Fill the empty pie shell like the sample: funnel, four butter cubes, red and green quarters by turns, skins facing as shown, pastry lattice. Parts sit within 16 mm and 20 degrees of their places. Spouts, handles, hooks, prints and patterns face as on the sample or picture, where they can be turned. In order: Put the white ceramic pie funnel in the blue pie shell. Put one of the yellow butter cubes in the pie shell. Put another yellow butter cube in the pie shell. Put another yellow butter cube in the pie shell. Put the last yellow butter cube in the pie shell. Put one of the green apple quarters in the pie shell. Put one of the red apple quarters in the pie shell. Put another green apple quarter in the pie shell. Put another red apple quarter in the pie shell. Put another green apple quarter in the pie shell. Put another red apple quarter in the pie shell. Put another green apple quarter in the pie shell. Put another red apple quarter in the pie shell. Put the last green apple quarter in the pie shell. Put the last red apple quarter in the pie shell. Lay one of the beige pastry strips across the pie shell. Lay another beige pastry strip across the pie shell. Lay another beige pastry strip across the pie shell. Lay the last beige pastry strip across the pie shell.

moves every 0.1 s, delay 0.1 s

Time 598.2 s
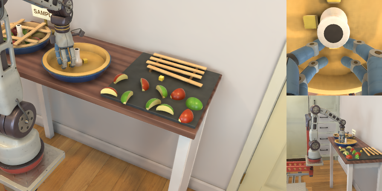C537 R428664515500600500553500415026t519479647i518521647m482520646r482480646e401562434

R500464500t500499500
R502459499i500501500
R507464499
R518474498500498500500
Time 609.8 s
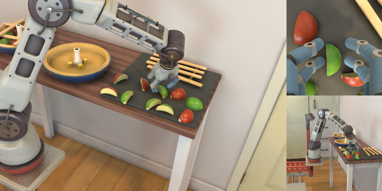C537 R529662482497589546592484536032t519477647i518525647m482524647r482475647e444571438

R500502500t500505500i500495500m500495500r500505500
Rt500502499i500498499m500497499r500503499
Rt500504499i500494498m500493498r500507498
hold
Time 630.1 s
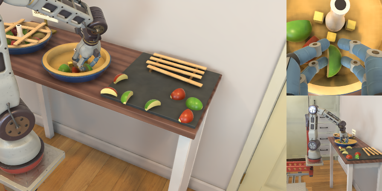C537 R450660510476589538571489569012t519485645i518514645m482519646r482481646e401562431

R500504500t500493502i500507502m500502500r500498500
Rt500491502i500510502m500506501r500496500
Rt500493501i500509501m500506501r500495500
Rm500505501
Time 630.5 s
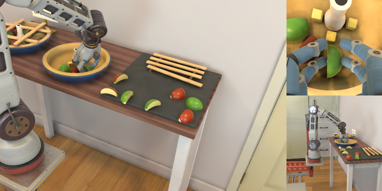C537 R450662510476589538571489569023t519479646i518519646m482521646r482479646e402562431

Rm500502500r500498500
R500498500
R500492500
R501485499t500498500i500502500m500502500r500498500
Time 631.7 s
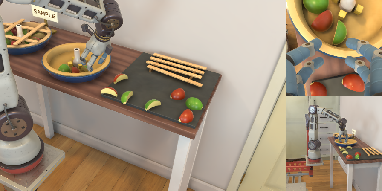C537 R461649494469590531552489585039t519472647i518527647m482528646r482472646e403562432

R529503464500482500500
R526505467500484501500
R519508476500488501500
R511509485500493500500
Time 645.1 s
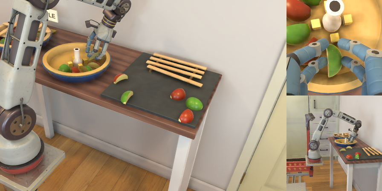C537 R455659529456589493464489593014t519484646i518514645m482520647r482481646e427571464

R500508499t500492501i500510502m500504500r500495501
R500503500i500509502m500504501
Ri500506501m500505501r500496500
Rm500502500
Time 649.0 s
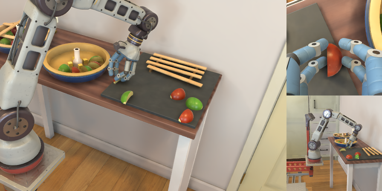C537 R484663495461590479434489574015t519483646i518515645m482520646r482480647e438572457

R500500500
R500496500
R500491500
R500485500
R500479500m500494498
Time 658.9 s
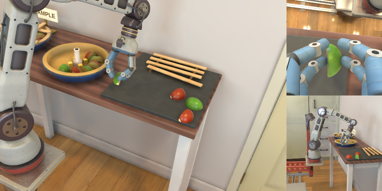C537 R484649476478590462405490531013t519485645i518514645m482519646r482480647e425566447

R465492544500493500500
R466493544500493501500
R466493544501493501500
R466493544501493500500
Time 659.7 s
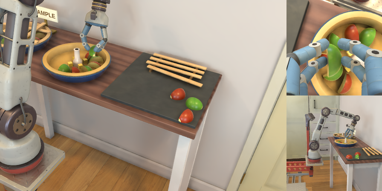C537 R456643515487589457401490509013t519485645i518514645m482519646r482480647e418568460

R465494543500493501500
R467499543500493500500
R472507536500494500500
R479515527500496501500
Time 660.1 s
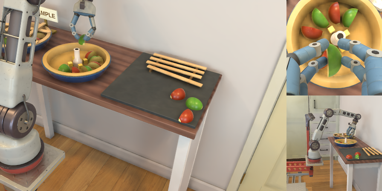C537 R442641534492589456400490498013t519485645i518514645m482519646r482480647e416571472

R489526515501498501500
R496534506501499500500
R499536501
R500533500
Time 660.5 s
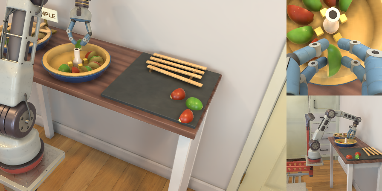C537 R438653539493589456401490495013t519485645i518514645m482519646r482480647e415575479

R501523500t500498501i500503501m500497499r500503499
R501514500t500494501i500507501m500501499r500499499
R500507500t500491501i500510501m500505500r500496500
R500503500t500493501i500509501m500505500r500496500
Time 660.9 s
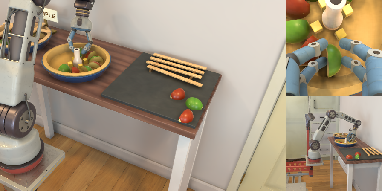C537 R438662539493590456401490495020t519481646i518517646m482520646r482479646e416576481

Rm500505501r500496501
Rm500502500r500498500
R500500500
hold
R500499500
R500492500
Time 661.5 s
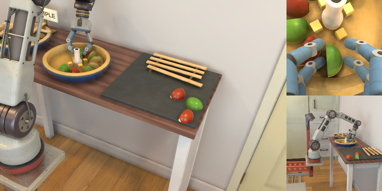C537 R438663539493590456401490495032t519476647i518524646m482525646r482475646e416576481

R500483500t500498500i500502500m500502500r500498500
R501475499t500496500i500504500m500503500r500497500
R504471496500501499500t500497500i500503500
R514473488502502497500
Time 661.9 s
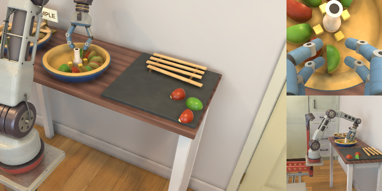C537 R438655539493590456401490495037t519473647i518527646m482527646r482473646e416575480

R525478480504504495500
R534486472506506494500
R540493468507507493500
R543496466508507492500
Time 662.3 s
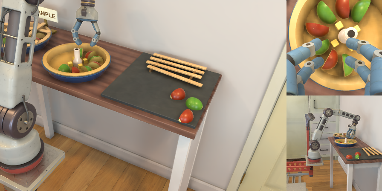C537 R450647529497593463400497502039t519472647i518528646m482528646r482472646e416570469

R543498466508507492500
R542499465508507493500
R542500466508507493500
R542499466508507492500
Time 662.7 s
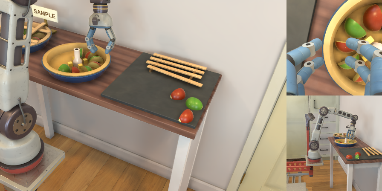C537 R468646514504597474401507513039t519472647i518528646m482528646r482472646e415566455

R542499466508507493500
R543499466508508493500
R543499466508508493500
R542499466508507494500
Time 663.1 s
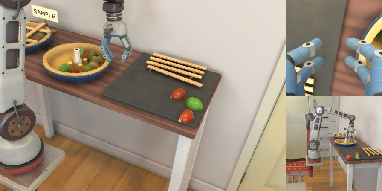C537 R486646500511598485405515526039t519472647i518528646m482528646r482472646e414564445

R542499466508507494500
R542499466509508494500
R542499466509508494500
R542499466509508495500
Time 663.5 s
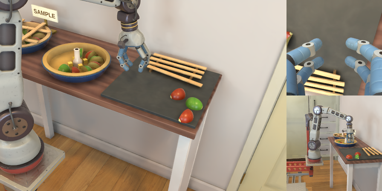C537 R504645485519598496410519539039t519472647i518528646m482528646r482472646e414563439

R543500466509507495500
R543499466509507495500
R542500466509508495500
R542500466510508496500
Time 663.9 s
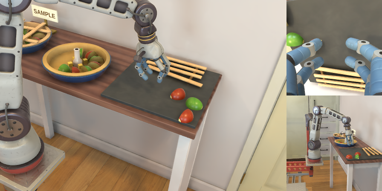C537 R522645470526596507416518551039t519472647i518528646m482528646r482472646e418564437

R542499466510507496500
R543501466510507496500
R542502466510507496500
R539508469509507497500
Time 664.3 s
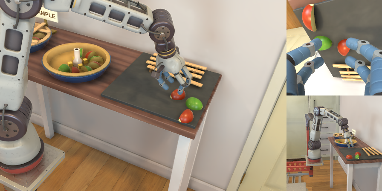C537 R541645455532593519423514563039t519472647i518528646m482528646r482472646e427565434

R534512473508506497500
R522516482505504498500
R511515491503502499500
R504510498
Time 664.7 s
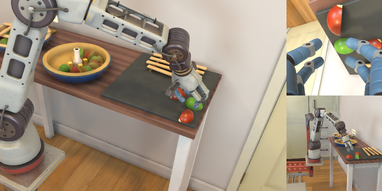C537 R553650445537589525429510569039t519472647i518528646m482528646r482472646e438569430

R501504499
hold
hold
R500507500
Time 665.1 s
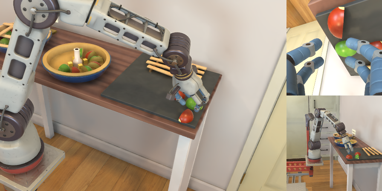C537 R553652445537589526429510570039t519472647i518528646m482528646r482472646e439569430

R500515500
R500519500
R500519500t500502500i500499500m500499500r500501500
R501516500t500505500i500495500m500495500r500505500
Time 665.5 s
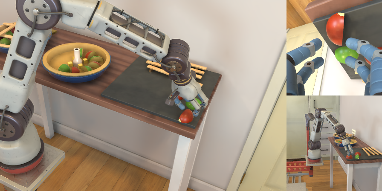C537 R553658445537589526429510569039t519472647i518528646m482528646r482472646e441570430

R500512500t500509500i500492500m500492500r500508500
R500507500t500505500i500489500m500490500r500511500
R500504500t500505500i500495500m500496500r500505500
Rt499500500i500501500m500496500r500505500
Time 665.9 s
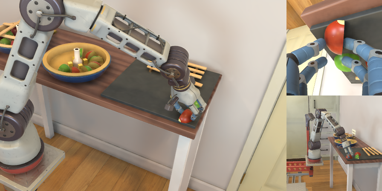C537 R553663444537589526429510570025t519479647i518521647m482520646r482481647e443571430

Rt500503499i500497499r500502499
Rt500505498i500492497m500494498r500506498
hold
Rt500505499i500491498
R500500500i500492498
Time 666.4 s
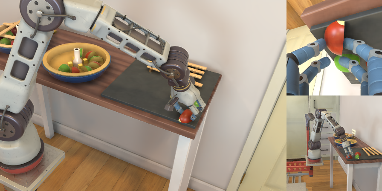C537 R553663444537589526429510570024t518480646i518520646m482515645r482486645e443571430

R500496500
R500491500
R500484500
R500479500
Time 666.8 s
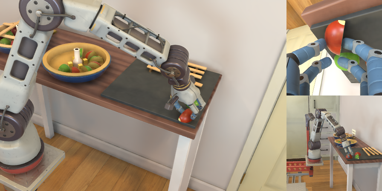C537 R553661445537589526429510570023t518481647i518519646m482513644r482487645e442570430

R500477500
R500479500
R500487500
hold
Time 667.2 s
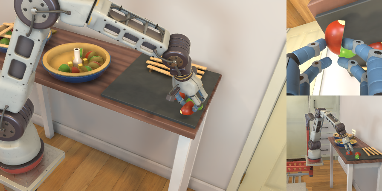C537 R553652445537589526429510569022t518481647i518519646m482513644r482487645e439569430

hold
hold
hold
R492499505500503500500
R483498511500506500500
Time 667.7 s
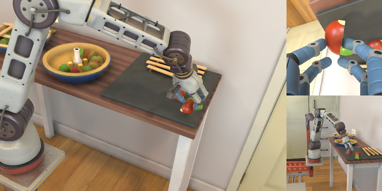C537 R553651445537589525429510570022t518481647i518519646m482513644r482487645e439569430

R472497520500511499500
R463497527500514500500
R456495531500516500500
R454495531500517500500
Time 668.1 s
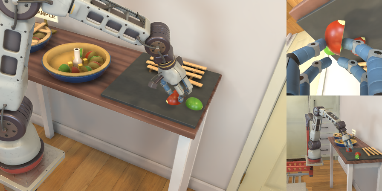C537 R540650454541589519442510581022t518481647i518519646m482513644r482487645e427565433

R454495532500517500500
R454495532500518501500
R454495532501518501500t500505498i499494498
R454495532501518501500
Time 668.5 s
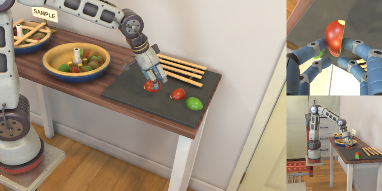C537 R520648468545589507465511593022t518481647i518519646m482513644r482487645e410562433

R455496532501517501500i499494498
R455496532501517501500i499493498
R455496532501518501500i499493498
R455495533500518501500i499493498
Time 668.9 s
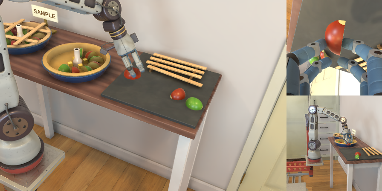C537 R501646482545589496489510599022t518481646i518520646m482513644r482487645e401562431

R455495533500518501500i499493498
R454496532501518501500i499493498
R454496532501517501500i498493498
R455496533501517501500i498493498
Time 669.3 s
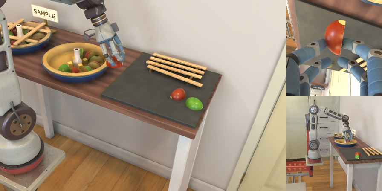C537 R482644496543589484515510598022t518481646i518520646m482513644r482487645e401562432

R455496533500518501500i498493498
R455496533500518501500i498493498
R454496533501518501500i498493498
R454496532501518502500i498493498
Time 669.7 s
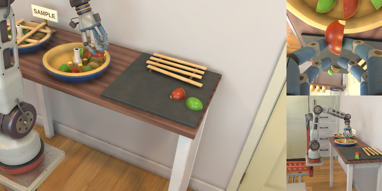C537 R463642510538589474540510591022t518481646i518520646m482513644r482487645e405562440

R455497533500518502500i498493498
R455497533500518502500i498493498
R455499533500518501500i498493498
R456502531500517501500i498493498
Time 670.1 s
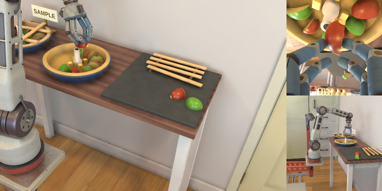C537 R444640524529589466562510578022t518481646i518520646m482513644r482487645e406564453

R463510527500514501500i498493498
R473517520501511501500i498493498
R485528512i498493498
R494535505500502501500i498493498
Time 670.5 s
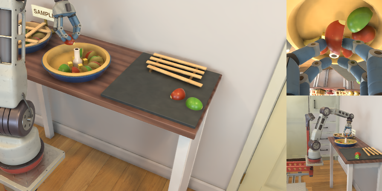C537 R430645534522589461575510565022t518481646i518520646m482513644r482487645e405568466

R499536501500501501500i498493498
R501532500i498493498
R501523500i498493498
R500515500t500503499i498495499
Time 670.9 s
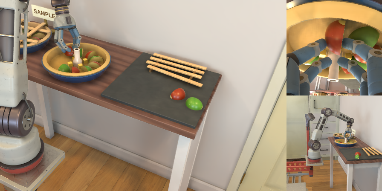C537 R429659535521589460576510564022t518481646i518520646m482513644r482487645e405570471

R500507500t500501500i499498500
Rt500499500i500501500
R500501500m500501500r500499500
Rt500499500i500500499m500502500r500498500
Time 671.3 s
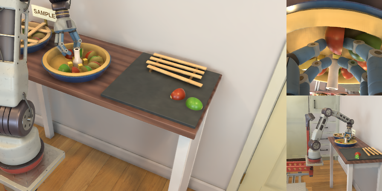C537 R429662535521590461576510564025t518480646i518521647m482513644r482487645e405571473

Rt500499500i500501499
Rt500497500i500503500m500504500r500496500
Rt500495500i500504500m500504500r500496500
Rt500496500i500503500m500505500r500495500
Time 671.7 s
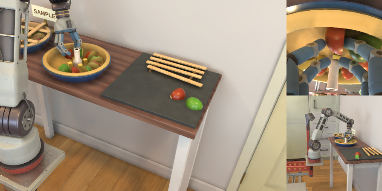C537 R429662535521590461576510564029t518478647i518523646m482516644r482485645e405571473

Rt500498500i500501500m500506501r500494501
R500497500m500505502r500494502
R500489500m500504502r500495502
R500478500t500498500i500502500m500506501r500494501
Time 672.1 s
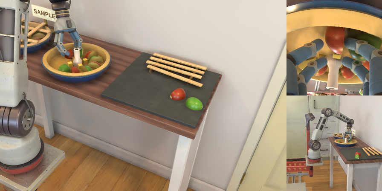C537 R429661535521589461576510564034t518475647i518525646m482522646r482478646e405571473

R500468500t500497500i500503500r500495500
R504465498m500504500r500496500
R513470493500499500500
R524478486500498500500
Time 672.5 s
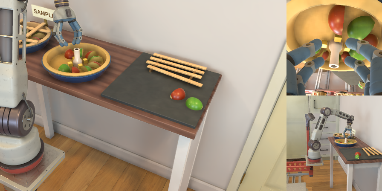C537 R430648534521590461576510564039t518472647i518527646m482527646r482473646e405569469

R536487480500498500500
R545494475500497500500
R549499473500497500500
R549501473500497499500
